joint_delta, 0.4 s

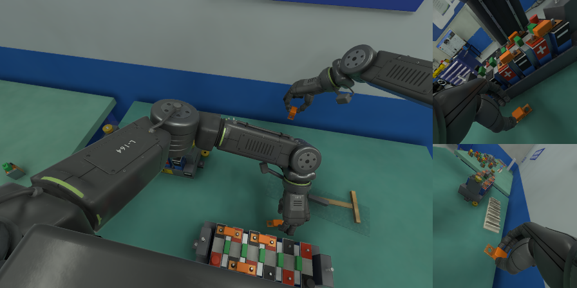R joints 95 33 -112 68 133 -49 -59, 611 -132 1025, 0 0 -100, 26 97 0, 13, tips 12 26 104, 20 52 105, 5 52 105, -8 36 47, -18 35 43. L joints 70 -5 -102 78 110 -74 -91, 301 -133 905, 0 0 -100, 98 20 0, 28, tips 12 -19 105, 20 -59 105, 5 -60 106, -9 -34 55, -18 -33 50. Torso joints 809. Base. Head 12 55. Camera 126 13 1468, 56 12 -82, 21 -98 0

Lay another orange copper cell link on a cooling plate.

R501500500500500500501487t501513496i499493498m499493498r500499501l500500500 L449494507462456494477495t500496500i500503500m500504500r500501499l500500500 B500500500 E501500
